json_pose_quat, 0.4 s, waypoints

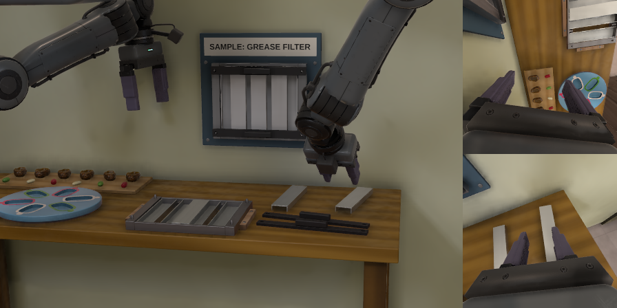R 414 -443 63, 70 -15 -70, -21 -98 0, 46. L 463 -22 200, -1 -11 -99, -95 31 -3, 94. Camera -1105 -565 460, 95 22 -23, 22 -98 -2
{"right": {"position": [0.414, -0.443, 0.063], "rotation": [0.042, 0.917, -0.098, 0.384], "gripper": 0.046}, "left": {"position": [0.463, -0.022, 0.200], "rotation": [0.034, 0.584, -0.810, 0.042], "gripper": 0.094}}

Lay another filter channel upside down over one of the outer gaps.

{"right": {"position": [0.426, -0.467, 0.046], "rotation": [0.044, 0.917, -0.100, 0.384]}}
